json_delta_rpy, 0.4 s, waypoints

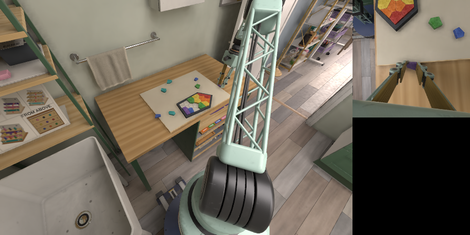R 590 -710 37, -3 27 -96, 97 -23 -9, 36. Base. Camera 41 164 784, 50 -38 -77, -60 -80 0

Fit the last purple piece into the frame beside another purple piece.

{"arm": {"position": {"x": 0.0, "y": 0.0, "z": 8.0}, "grip": 0.12}}
